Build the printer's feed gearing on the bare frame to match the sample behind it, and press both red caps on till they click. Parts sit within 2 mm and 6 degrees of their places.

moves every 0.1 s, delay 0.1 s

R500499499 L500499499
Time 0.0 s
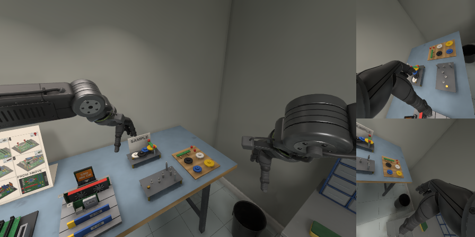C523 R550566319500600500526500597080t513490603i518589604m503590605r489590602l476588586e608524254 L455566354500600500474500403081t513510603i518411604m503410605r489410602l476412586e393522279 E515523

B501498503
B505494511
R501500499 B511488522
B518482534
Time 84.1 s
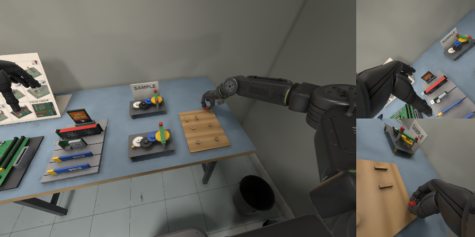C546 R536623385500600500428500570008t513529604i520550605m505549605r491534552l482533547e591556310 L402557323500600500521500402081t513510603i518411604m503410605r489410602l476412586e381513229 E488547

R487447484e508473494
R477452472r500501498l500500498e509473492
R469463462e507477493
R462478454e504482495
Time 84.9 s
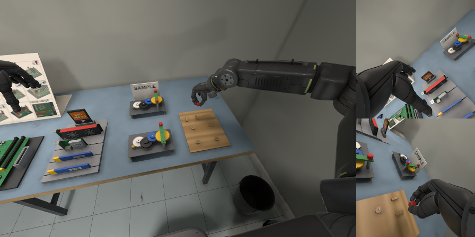C546 R519602365500600501428500570008t513529604i520550605m505549605r492535548l482534543e596541306 L402557323500600500521500402081t513510603i518411604m503410605r489410602l476412586e381513229 E488547

R457500448
R457499448
R457499448
R457500448e472495516
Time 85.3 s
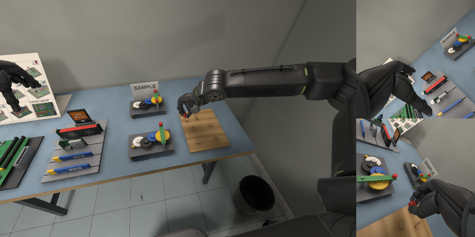C546 R505602348500600500428500570008t513529604i520550605m505549605r492535547l482535543e591539309 L402557323500600500521500402081t513510603i518411604m503410605r489410602l476412586e381513229 E488547

R459501450
R464503456
R472507465
R482509477
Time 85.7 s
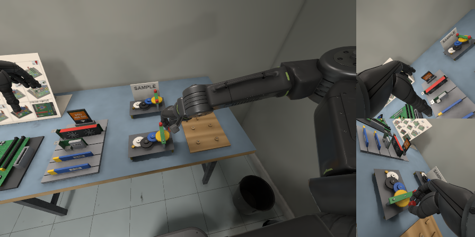C546 R491602331500600500428500570008t513529604i520550605m505549605r492535547l482535543e581538315 L402557323500600500521500402081t513510603i518411604m503410605r489410602l476412586e381513229 E488547

R491510488
R498507495
R501504498
hold
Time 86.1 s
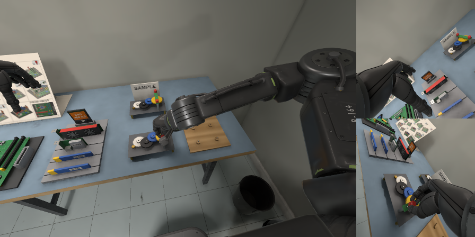C546 R486605326500600500428500570008t513529604i520550605m505549605r492535547l482535543e576541317 L402557323500600500521500402081t513510603i518411604m503410605r489410602l476412586e381513229 E488547

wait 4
R501500500
hold
hold
hold
Rt499508497i499496499r500501499l501499501
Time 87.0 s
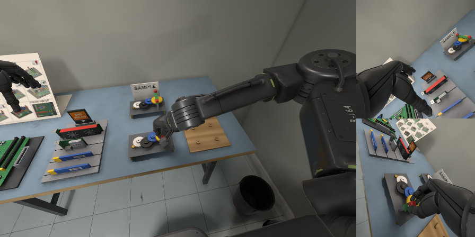C546 R486606326500600500428500569008t513529604i520550605m505549605r492535547l482535543e576541317 L402557323500600500521500402081t513510603i518411604m503410605r489410602l476412586e381513229 E488547

hold
hold
Rt500509498
Rl501499501
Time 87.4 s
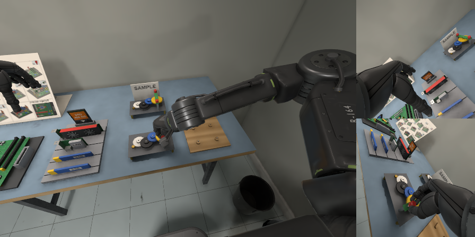C546 R486606326500600500428500570008t512529604i519550605m505549605r492536547l482534544e576541317 L402557323500600500521500402081t513510603i518411604m503410605r489410602l476412586e381513229 E488547

hold
hold
hold
hold
R502500499
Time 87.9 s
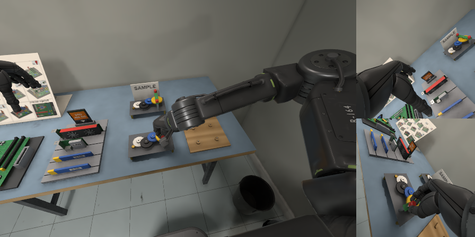C546 R486606326500600500428500569008t512529604i519550605m505549605r492536547l483533545e576541317 L402557323500600500521500402081t513510603i518411604m503410605r489410602l476412586e381513229 E488547

hold
R502502498
R501503499
R501505499
R501505499
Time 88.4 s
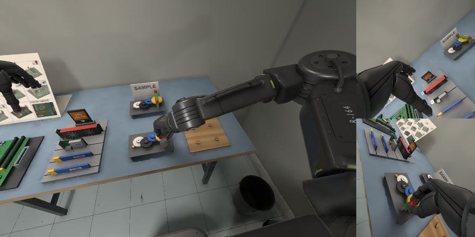C546 R486607326500600500428500569008t512529604i519550605m505549605r492536547l483533545e576541317 L402557323500600500521500402081t513510603i518411604m503410605r489410602l476412586e381513229 E488547

R501506499
R501505499
R501504499
R501502499
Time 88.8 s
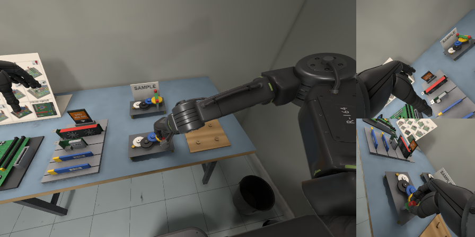C546 R486609325500600500428500570008t512529604i519550605m505550605r492536547l483533545e576543317 L402557323500600500521500402081t513510603i518411604m503410605r489410602l476412586e381513229 E488547

R501501499
hold
hold
R501499499t500504499i500498499m500498499l500500501
Rt500501500i500500501m500499500l500500501
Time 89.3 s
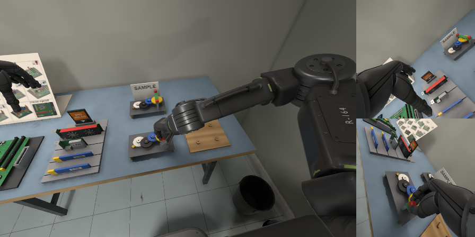C546 R486609326500600500428500570008t512529604i519550605m505550605r492536547l483533545e575543318 L402557323500600500521500402081t513510603i518411604m503410605r489410602l476412586e381513229 E488547

R501497499t500499500i500501500m500501500l500500499
R501496499t500498500i500502500m500502500l500500499
R501492499t500498500m500502500
R501489499t500497500i500503500m500503500
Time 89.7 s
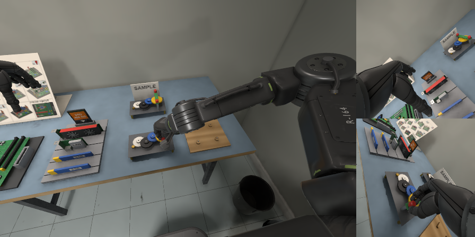C546 R486608325500600500428500570012t512527605i520552605m505552606r492536547l482533544e576543317 L402557323500600500521500402081t513510603i518411604m503410605r489410602l476412586e381513229 E488547

R500489500t500495500i500505500m500506500r500498502l500500502e500490499
R499491501r500498505l500500503
R496494505t501497500r500499504
R493497507t501498500r500499506l500501503
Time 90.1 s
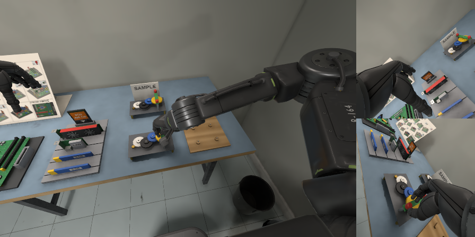C546 R486605326500600500428500569022t512522605i520557605m505557606r492534550l482532546e576540317 L402557323500600500521500402081t513510603i518411604m503410605r489410602l476412586e381513229 E488547

R492500508i500501500
R492502507r500500504l500500502
R495504504
R498506501
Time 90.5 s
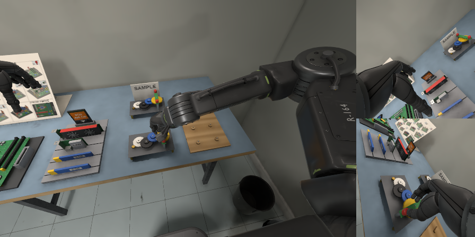C546 R483605329500600500428500569024t513521605i520558605m505558606r492534555l482533549e573540318 L402557323500600500521500402081t513510603i518411604m503410605r489410602l476412586e381513229 E488547

R501507500l501500501
R502506500
R502508500
R501508500
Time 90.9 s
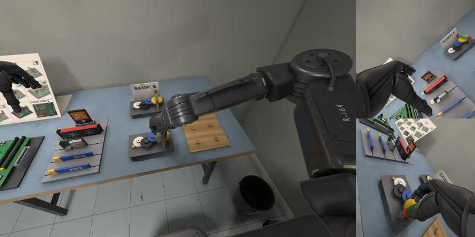C546 R482607329500600500428500569024t513521604i520558605m505558606r492534556l482533550e572541319 L402557324500600500521500402081t513510603i518411604m503410605r489410602l476412586e381513229 E488547

hold
hold
hold
R502502500t500493501i500506500m500506500
R502496500t500486500i500512500m500512499
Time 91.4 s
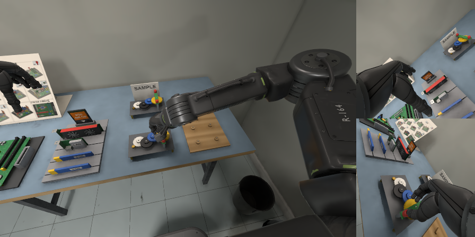C546 R482607329501600499428501569024t513521604i520558605m505558606r492534556l482533550e572541319 L401557324500600500521500402081t513510603i518411604m503410605r489410602l476412586e381513230 E488547

R502488500t500477500i500516500m500516500
R503479499t500471498i500517500m500517500
R506470497t500486499e508481494
R511464497t500498500e514479491
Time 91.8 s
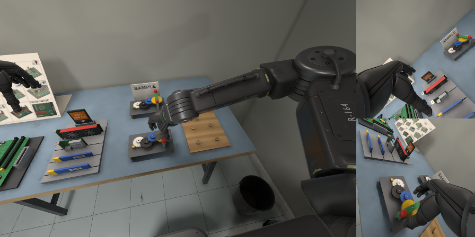C546 R483602329500600500428500570069t513496604i520577606m505577606r492534556l482533550e573540318 L402557323500600500521500402081t513510603i518411604m503410605r489410602l476412586e381513229 E488547

R523463498e526478485
R536465499
R546471499
R551475498
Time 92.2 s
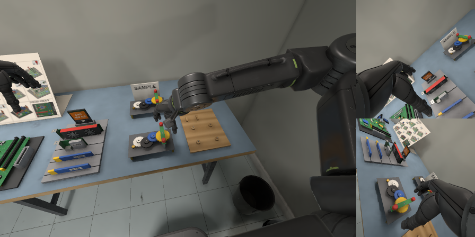C546 R491590329500600500428500570070t513497604i520580605m505580606r492534556l482533550e581533313 L402557323500600500521500402081t513510603i518411604m503410605r489410602l476412586e382513229 E488547

R548480498
R541484498
R531489498
R523492498
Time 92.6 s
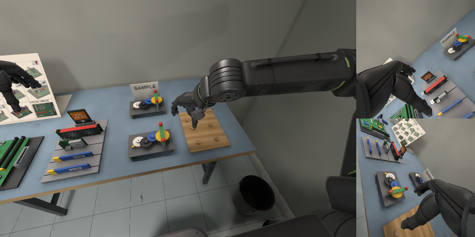C546 R506584328499600500428499569070t513498604i520580605m505580606r492534556l482533550e596533304 L401557324500600500521500402081t513510603i518411604m503410605r489410602l476412586e381513229 E488547

R514495498
hold
hold
hold
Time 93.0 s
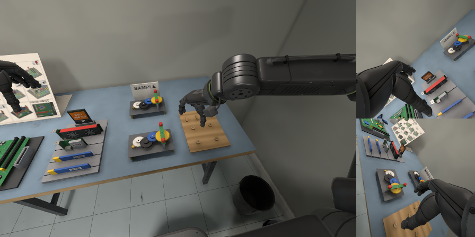C546 R510582328500600500428500569070t513498604i520580605m505580606r492534556l482533550e602534299 L402557324500600500521500402081t513510603i518411604m503410605r489410602l476412586e381513229 E488547

hold
hold
hold
hold
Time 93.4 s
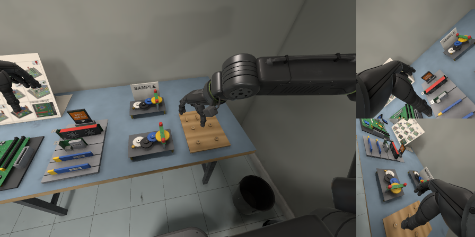C546 R510582328500600500428500570070t512498604i520580605m505580606r492534556l482533550e602534299 L402557324500600500521500402081t513510603i518411604m503410605r489410602l476412586e381513229 E488547

hold
hold
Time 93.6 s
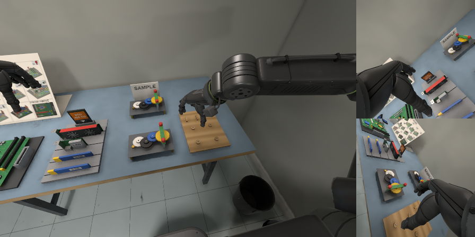C546 R510582328500600500428500570070t512498604i520580605m505580606r492534556l482533550e602534299 L402557324500600500521500402081t513510603i518411604m503410605r489410602l476412586e381513229 E488547

hold
hold
hold
hold
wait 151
done
